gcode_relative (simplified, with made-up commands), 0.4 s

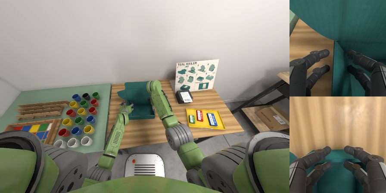R 505 -89 96, 1 -13 -99, -100 -6 -1, 25, tips 18 -20 147, 18 21 147, -18 20 147, -18 -21 147. L 544 155 54, 80 4 -60, 5 -100 0, 33, tips 19 24 147, 18 -25 146, -18 -24 147, -18 28 147. Base. Head 0 54. Camera 101 0 801, 58 0 -81, 0 -100 0

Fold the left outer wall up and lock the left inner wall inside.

T1 G91 G1 X0.2 Y-0.4 Z-0.1 A0.0 B0.0 C0.0 S25.0
T2 G91 G1 X4.5 Y2.2 Z-7.1 A-0.3 B4.1 C-0.3 S32.5
T2 M100 (ring) 0.0 -2.3 -1.2
